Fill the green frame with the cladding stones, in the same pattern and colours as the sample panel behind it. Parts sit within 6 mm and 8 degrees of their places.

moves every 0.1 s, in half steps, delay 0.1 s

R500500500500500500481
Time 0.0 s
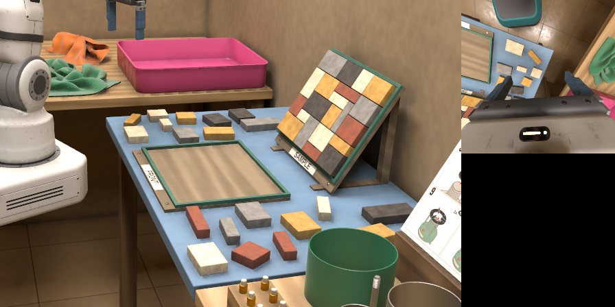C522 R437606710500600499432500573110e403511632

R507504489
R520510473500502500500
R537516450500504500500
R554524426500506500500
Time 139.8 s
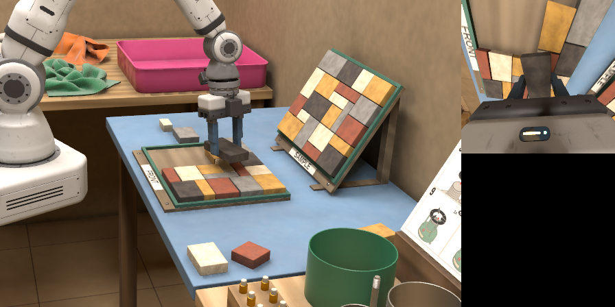C522 R501651630507599489584500555050e439521623

R433514555503534501500
R450516542501526502500
R469512526500514500500
R487506511500506500500
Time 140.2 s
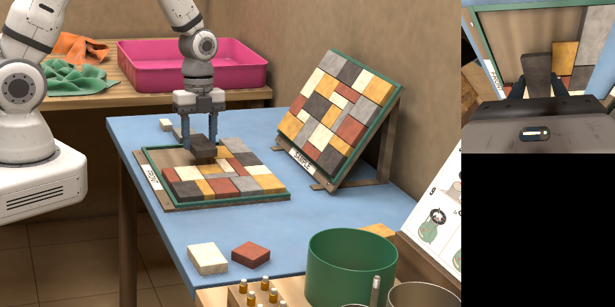C522 R487653641504599488594500534050e435519629

hold
hold
hold
R500512500
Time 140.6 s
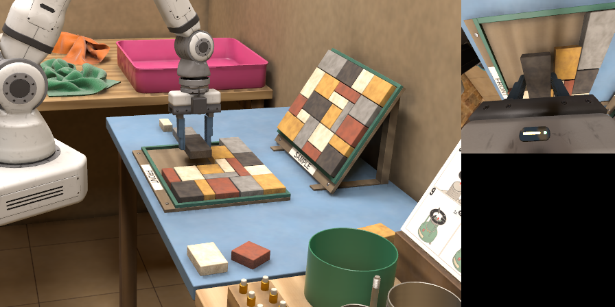C522 R486654642504599488595500531050e435519630

R499526498503500501500
R499532498
R499528498500500500500
R500520500
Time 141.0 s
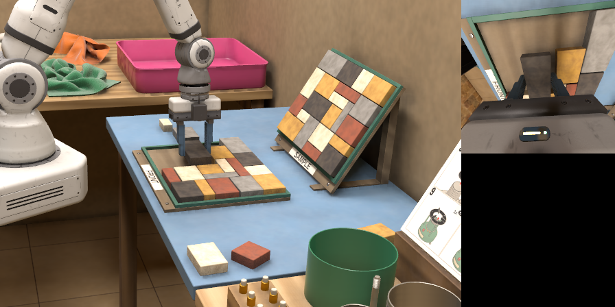C522 R486660642503599489595501531050e440522631

R502514499
R501508497
R499504498500500500510
R499502498500500500504
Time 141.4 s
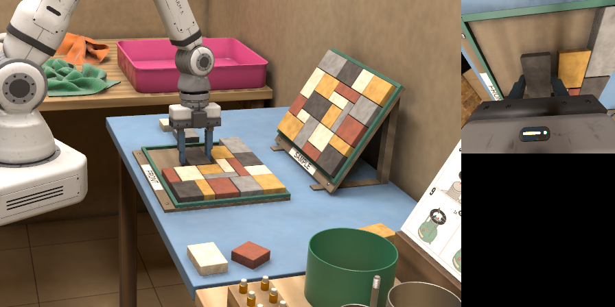C522 R486663642503599489595501531050e441523632

hold
R500500500
R500498500502500499500
R500492500509500495500
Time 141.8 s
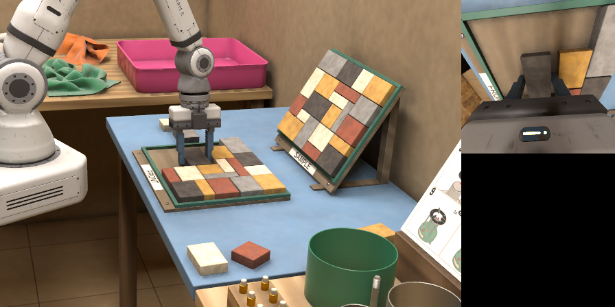C522 R486663641503599489595501531054e442523632

R498486501517500489500
R497482499520498486500
R499482498520498486500
R504490500
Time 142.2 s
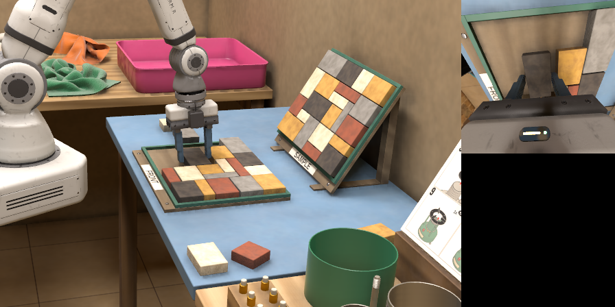C522 R486660641511599500594490532054e436520627

R509496501505500496500
R513500506
R515500505
R514500503
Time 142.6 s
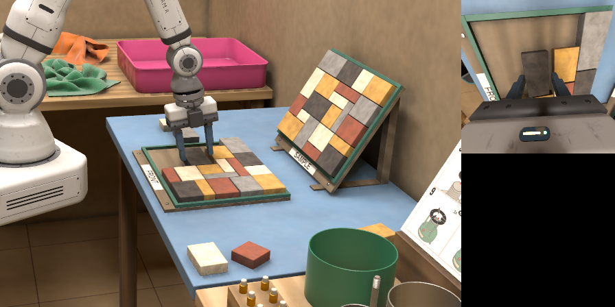C522 R487659642514599504594486531055e437520626

R511500502
R505500502
hold
hold
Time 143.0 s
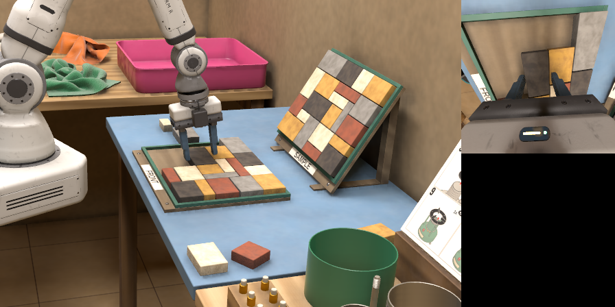C522 R489659642513599504594486531055e437520627

hold
R500480500
R498462505500500500511
R490460536499500503500
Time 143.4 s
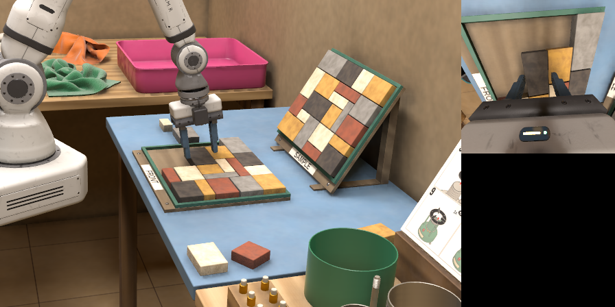C522 R489657643514599504594486531054e436519626

R483470573498500507500
R478484596497500510500
R475494599497500510500
R474500602497502510500
